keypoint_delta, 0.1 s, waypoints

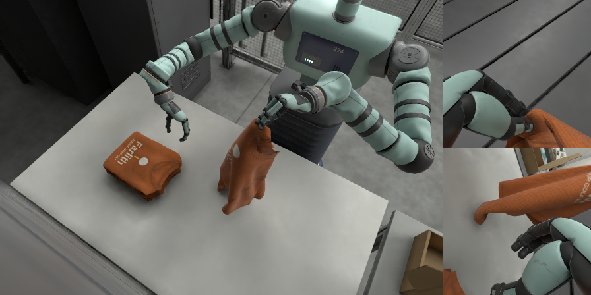R -137 827 572, -18 91 -37, 84 -5 -53, 46, tips 13 10 104, 18 69 105, 3 69 105. L 102 552 415, -73 54 -43, 46 84 27, 0, tips 12 -30 105, 18 -42 106, 3 -44 107. Base. Camera 1028, 2 85 53, 100 -2 0

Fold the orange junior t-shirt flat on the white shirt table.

R500501501503500497496501502t500499500i500500500m500500500 L499499500501501500501501499t506459474i497527483m502516490 B500500500
